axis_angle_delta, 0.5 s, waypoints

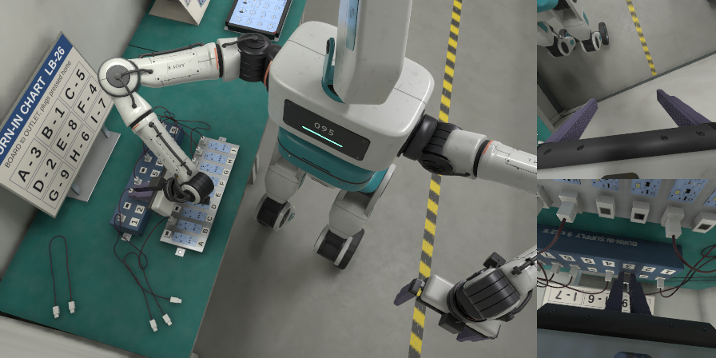R 413 -404 76, 20 -76 -62, 97 25 0, 12. L 363 376 259, 0 0 -100, 0 100 0, 128. Base. Camera 646 137 1183, -37 -20 -91, -51 86 2

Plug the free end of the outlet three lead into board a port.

right position: -0.2 0.6 0.8; rotation: 0.17 -0.97 -0.15 0.2; gripper: 2.5
left position: 0.0 0.0 0.0
base: 0.0 0.0 0.0
